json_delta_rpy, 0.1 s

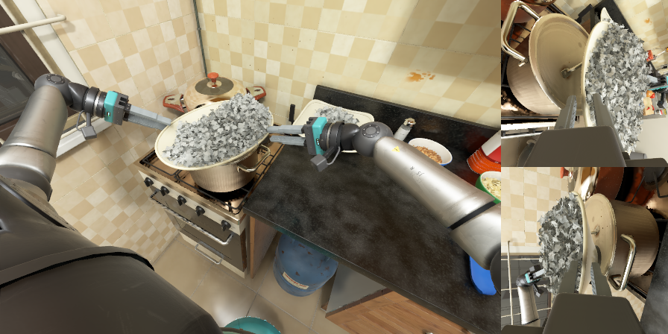R 475 196 152, 6 93 -36, 2 -36 -93, 18. L 361 479 153, 56 -64 -53, 6 -60 79, 23. Camera 78 40 494, 58 33 -75, 50 -87 0

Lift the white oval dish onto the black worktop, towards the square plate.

{"right": {"position": {"x": 0.5, "y": 3.7, "z": -0.6}}, "left": {"position": {"x": 2.4, "y": -2.9, "z": -2.2}}}
